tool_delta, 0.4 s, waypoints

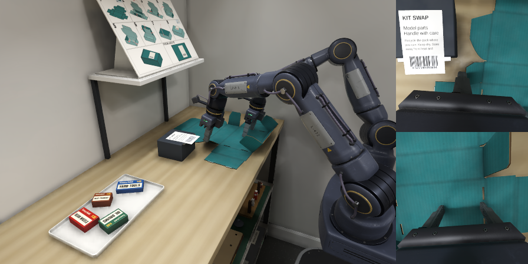R 231 511 1118, -19 98 11, 51 0 86, 86. L 30 474 967, -22 97 13, 52 0 85, 0. Base. Camera 528, -1 42 91, 100 1 0

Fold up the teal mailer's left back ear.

R497500513500499500501 L505551484491500497500 B500500500
